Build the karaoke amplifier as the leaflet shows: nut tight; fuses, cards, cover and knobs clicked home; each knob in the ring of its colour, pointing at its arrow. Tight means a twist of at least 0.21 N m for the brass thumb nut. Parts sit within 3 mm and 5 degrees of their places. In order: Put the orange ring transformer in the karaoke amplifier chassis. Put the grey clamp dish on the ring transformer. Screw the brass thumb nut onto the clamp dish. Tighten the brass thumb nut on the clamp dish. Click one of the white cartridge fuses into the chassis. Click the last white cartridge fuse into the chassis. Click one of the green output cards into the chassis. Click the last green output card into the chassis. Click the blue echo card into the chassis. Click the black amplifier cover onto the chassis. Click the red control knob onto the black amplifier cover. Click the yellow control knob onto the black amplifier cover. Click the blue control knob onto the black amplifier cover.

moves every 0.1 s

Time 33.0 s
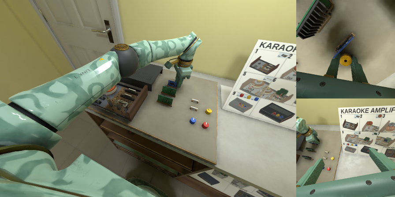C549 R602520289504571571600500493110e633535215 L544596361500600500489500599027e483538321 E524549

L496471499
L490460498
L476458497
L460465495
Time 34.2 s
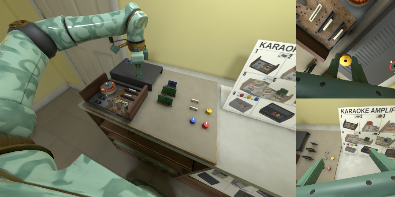C549 R602520289504571571600501493110e634535215 L487575354501600501489499599027e423526327 E524549

L437500492
L437500492499500500500
L439501492
L443502492
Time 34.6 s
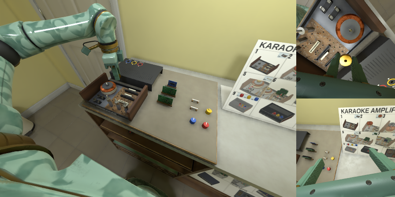C549 R602520289504571571600501493110e634535215 L462576351501600501489500599027e401528317 E524549

L452505493
L465508495
L479508497
L490504499
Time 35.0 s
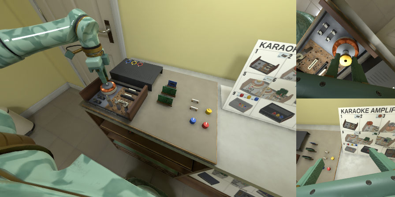C549 R602520289504571571600500493110e634535215 L449578349501600500489500599027e390531308 E524549

hold
hold
hold
L500501499
L500502499
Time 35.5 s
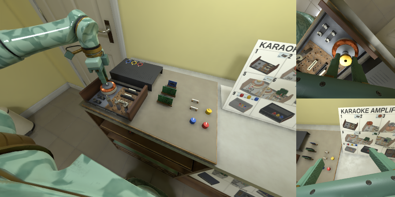C549 R602520289504571571600500493110e634535215 L449579349501600500489500599027e390531308 E524549

L500504499
L500504499
L500504499
L500504499
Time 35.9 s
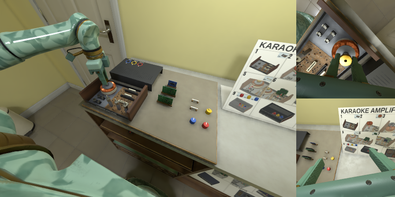C549 R602520289504571571600500493110e634535215 L449580349501600500489500599027e390532308 E524549

L500504500
L500504500
L500504500
L500504499
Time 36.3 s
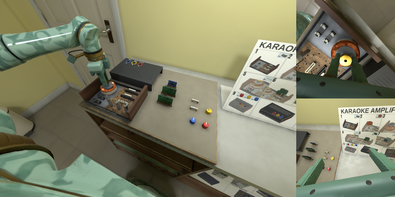C549 R602520289504571571600500493110e634535215 L449583349501600500489500599027e390532308 E524549

L500503499
hold
hold
L499502499500522500500
L499502499500545500500
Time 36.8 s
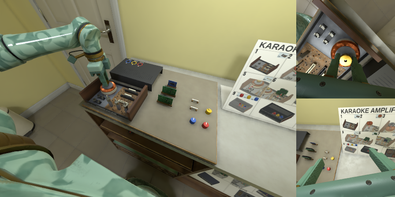C549 R602520289504571571600500493110e634535215 L449583349501600501500499600027e390532308 E524549

L499502499500556500500
L499502499500557500500e499495499
L500502499500557500500
L500502499500557500500
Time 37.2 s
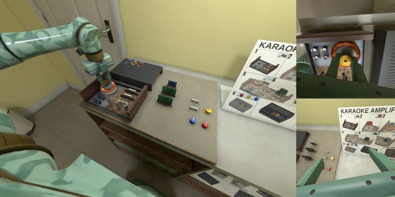C549 R602520289504571571600500493110e633535215 L449583349501600500572499569027e390531308 E524549

L499502499500557500500
L499502499500557500500
L499502499500557500500
L499502499500558500500
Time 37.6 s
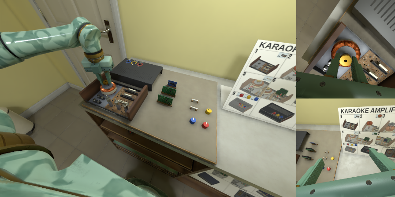C549 R602520289504571571600501493110e633535215 L449583349500600500600500495027e390530308 E524549

L499502499500557500500
L499502499500556500500e499495499
L499502499500557500500
L499502499500558500500
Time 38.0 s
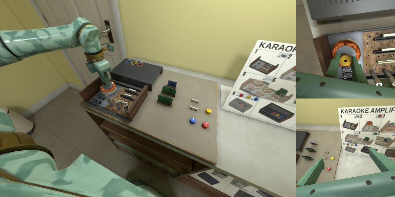C549 R602520289504571571600500493110e633535215 L449583349500600500565500424027e390529308 E524549

L499502499500557500500
L499502499500558500500
L499502499500557500500
L499502499500557500500
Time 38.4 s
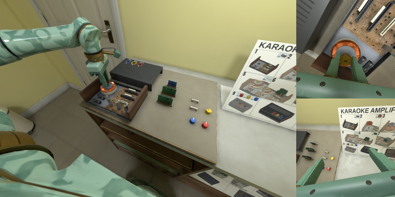C549 R602520289504571571600501493110e633535215 L449583349500600501489501401027e390528308 E524549

L499502499500557500500e499496500
L499502499500557500500
L499502499500557500500
L499502499500557500500
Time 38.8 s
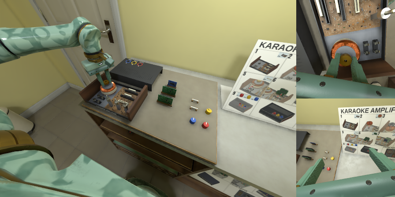C549 R602520289504571571600501493110e633535215 L449583349501600501427501432027e390527307 E524549

L499502499500558500500
L499502499500554500500
L499502499500535500500e500497500
hold
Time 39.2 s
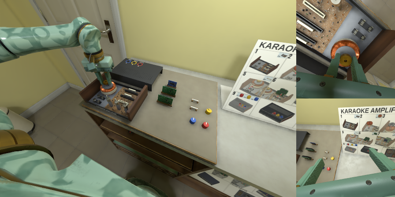C549 R602520289504571571600500493110e633535215 L449583349501600501400501505027e390526307 E524549

L499502499500503500500
hold
hold
L500500500
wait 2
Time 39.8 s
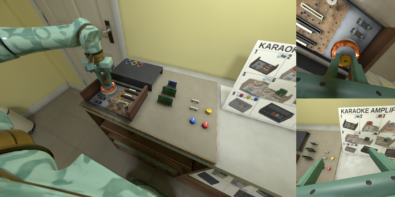C549 R602521290504571571600500493110e634536215 L450584349501600501400501508027e390526307 E524549

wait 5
L500499500500500500511
hold
L500500500
hold
hold
hold
hold
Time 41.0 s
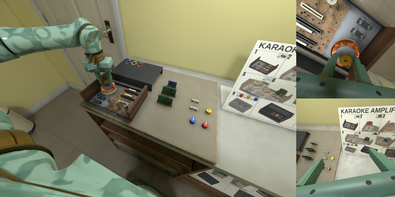C549 R602521290504571571600500493110e634536215 L450584349501600501400501508038e390526307 E524549

L500500499500486500500
L499501499500465500500
L499501499500450500500
L499501499500446500500
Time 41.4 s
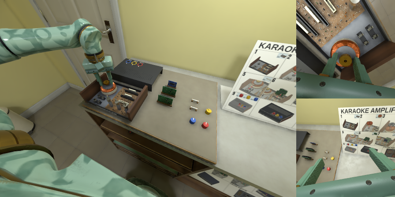C549 R602521290504571571600500493110e634536215 L449584349500600501403500476038e390527307 E524549

L500500499500445500500
L500500499500445500500
L500499500500446500500
L500500500500446500500e499499500
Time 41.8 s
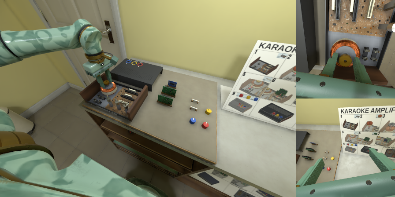C549 R602521290504571571600500493110e634536215 L449584349500600500458500409038e390529308 E524549

L500500500500445500500
L500499499500445500500
L500499499500445500500
L500499499500445500500
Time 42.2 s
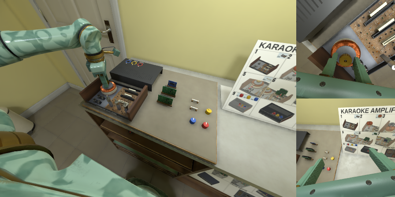C549 R602521290504571571600500493110e634535215 L449584349500600500534500406038e390529308 E524549

L500500500500445500500
L499500500500446500500
L499500500500445500500
L500500499500445500500e500500500
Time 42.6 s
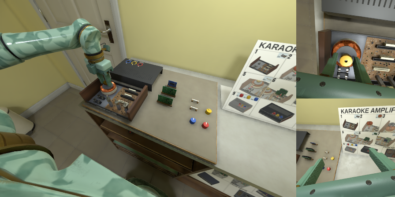C549 R602521290504571571600500493110e634535215 L449584349501600500591499459038e390531308 E524549

L500499499500446500500
L500499500500446501500
L500500500500446501500
L500500500500446500500
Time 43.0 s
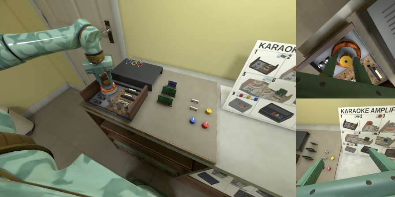C549 R602521290504571571600500493110e634536215 L449584349501600500596500526038e390531308 E524549

L500500499500445500500
L500499499500445500500
L500499499500445500500e500500500
L500500500500446500500
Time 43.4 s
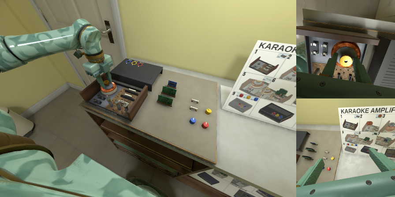C549 R602521290504571571600500493110e634535215 L449584349501600500549499587038e390533308 E524549

L500500500500446500500
L500500499500446500500
L500499500500445500500
L500499499499445500500
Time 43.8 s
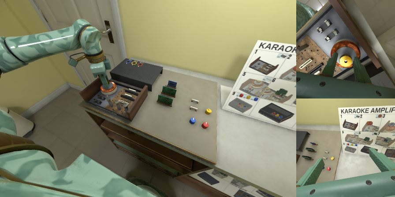C549 R602521290504571571600500493110e634535215 L449584349501600501464500593038e390534308 E524549

L500500499499458500500
L499500500500480500500
hold
L500499500500500500500
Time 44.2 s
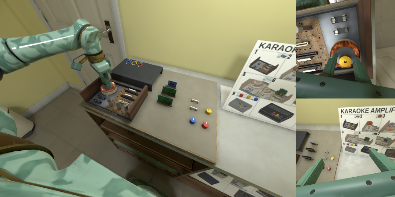C549 R602521290504571571600500493110e634535215 L449584349501600500432500573038e390535308 E524549

L500499499500500500487
hold
hold
hold
hold
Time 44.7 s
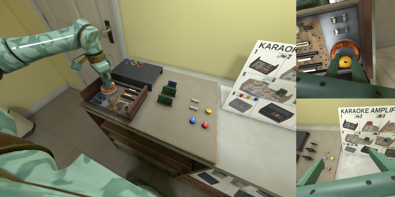C549 R602521290504571571600500493110e634535215 L449584349501600500432500573028e390535308 E524549

L500500500500514500496
L500500500500535500500e500495500
L500500500500549500500
L500500499500554500500
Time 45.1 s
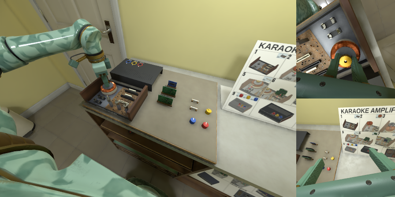C549 R602521290504571571600500493110e634536215 L449584349501600500459500591028e390533308 E524549

L500500499501555500500
L500500499500555500500
L500500499500554500500
L500500499500555499500
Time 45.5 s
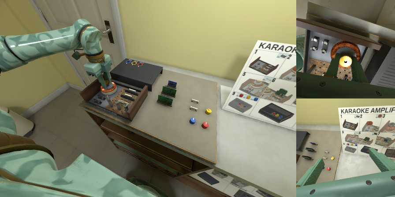C549 R602521290504571571600500493110e634536215 L449584349500600500535500594028e390533308 E524549

L500500499500555499500
L500500499500555500500e500495500
L500500499500554500500
L500500499500554500500
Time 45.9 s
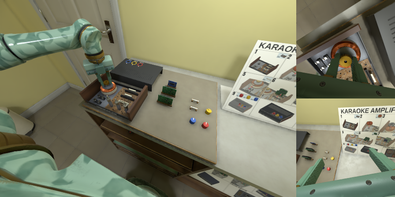C549 R602521290504571571600500493110e634535215 L449584349501600500591500541028e390531308 E524549

L500500499500555500500
L499500499500554499500
L499500499500554499500
L499500499500555500500
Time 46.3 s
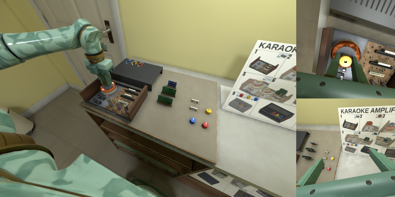C549 R602521290504571571600500493110e633535215 L449584349501600500593499465028e390531308 E524549

L499500499500555500500e499495499
L499500499500554500500
L499500499500554500500
L499500499500555500500
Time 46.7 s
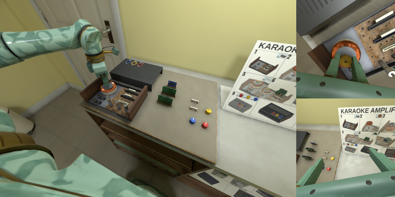C549 R602521290504571571600501493110e633536215 L450585349501600500540500408028e390529308 E524549

L499500499500554500500
L499500499500554500500
L499500499500555500500
L499500499500554500500e499495499
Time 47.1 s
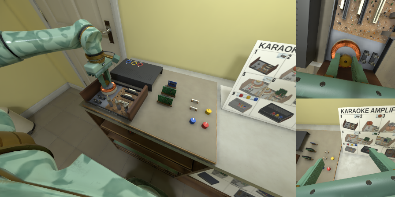C549 R602521290504571571600500493110e634536215 L450585349500600500454500411028e390529308 E524549

L499500499500554500500
L499500500500555500500
L499500500500555500500
L499500500500554500500
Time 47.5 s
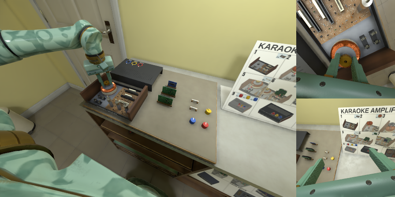C549 R603521290504571571600501493110e634536215 L450585349500600500405500469028e390528308 E524549

L499500500500541500500
L499500500500520500500
L499500500500505500500
hold
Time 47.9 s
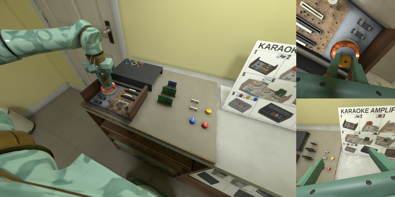C549 R603521290504571571600500493110e634536215 L450585349500600500400500506028e390527308 E524549

L499500500500500500510
hold
hold
L500500499500486500500
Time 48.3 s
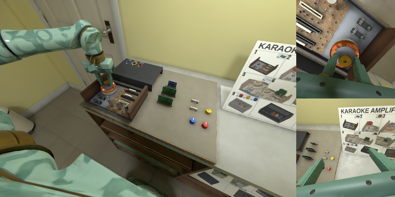C549 R603521290504571571600500493110e634536215 L449585349500600500400500506038e390527308 E524549

L500499499500465500500
L500499499500450500500e499500500
L500499500500446500500
L500499500500446500500
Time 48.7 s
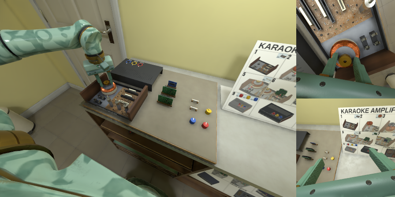C549 R603521290504571571600500493110e634536215 L449585349500600500415500447038e390528308 E524549

L500500500500446500500
L500500499500445500500
L500500499500445500500
L500499499500445500500e501500501
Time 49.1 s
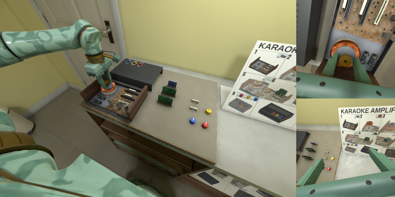C549 R603521290504571571600500493110e634536215 L449585349501600500478500403038e390529308 E524549

L500499500500445500500
L500499500500446500500
L499500499500445500500
L500500500500446500500
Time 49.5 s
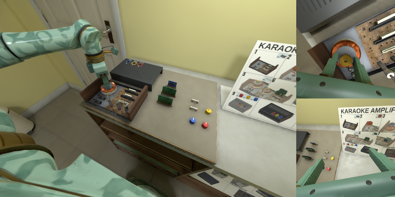C549 R602521290504571571600500493110e634536215 L449585349501600500554499416038e390530308 E524549

L500500500500446500500
L500500500500445501500
L500499499500446501500e501499501
L500499499500446500500
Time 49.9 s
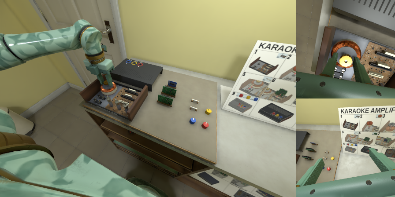C549 R603521290504571571600500493110e634536215 L449585349500600500598500478038e390531308 E524549

L500499499500445500500
L500500499500446500500
L500500500500445500500
L500500500500446500500
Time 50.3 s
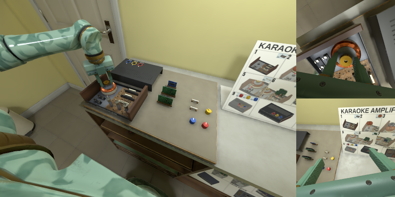C549 R603521290504571571600500493110e634536215 L450585349501600500589499545038e390532308 E524549

L500500500500445500500
L500500499500446500500e501500501
L499499499500446500500
L499499500499445500500
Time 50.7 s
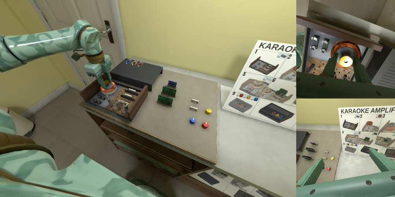C549 R602521290504571571600500493110e634535215 L449584349501600501522499598038e390533308 E524549

L500499500499445500500
L500500500500446500500
L500500499500446500500
L500500499500458500500
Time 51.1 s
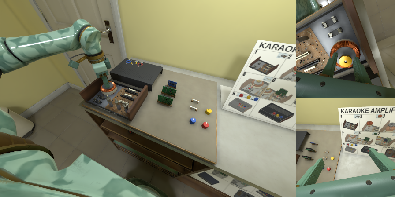C549 R602521290504571571600500493110e634535215 L449585349501600500446500584038e390534308 E524549

L500499500500480500500
hold
hold
L500500499500501500487
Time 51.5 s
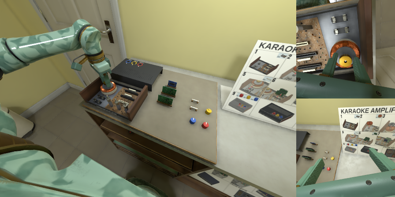C549 R602521290504571571600500493110e634535215 L449584349501600500432500573038e390535308 E524549

hold
hold
L500500499500514500500
L500500499500535500500e499495499
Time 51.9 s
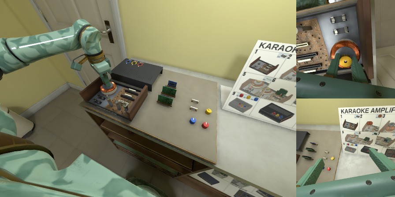C549 R602521290504571571600500493110e634535215 L449584349501600500433500574027e390535308 E524549

L500500499500549500500
L500500499500553500500
L500500499500555500500
L500500499500555500500
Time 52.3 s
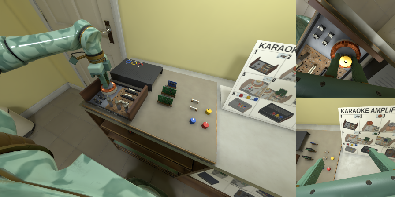C549 R603521290504571571600500493110e634536215 L449585349501600500506500600027e390533308 E524549

L500500499500555500500
L500500499500555500500
L500500499500555500500
L500500499500555500500e500495500
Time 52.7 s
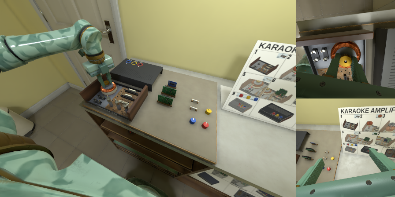C549 R603521290504571571600500493110e634536215 L449585349500600500576500565027e390533308 E524549

L500500499500554500500
L500500499500554499500
L499500499500555499500
L499500499500555500500
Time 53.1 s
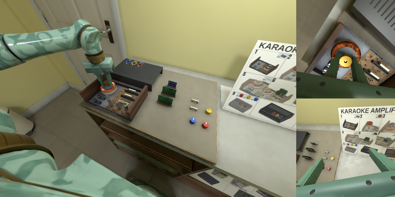C549 R602521290504571571600500493110e634535215 L450585349501600500600499503027e390531308 E524549

L499500499500555500500
L499500499500555500500
L499500499500555500500e499495499
L499500499500554500500
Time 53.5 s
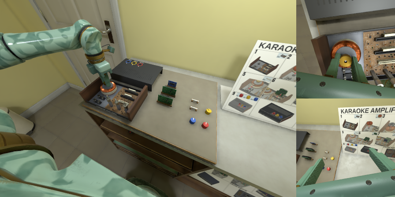C549 R602521290504571571600501493110e633536215 L449585349500600500565500424027e390530308 E524549

L499500499500555499500
L499500499500555500500
L499500499500554500500
L499500499500554500500
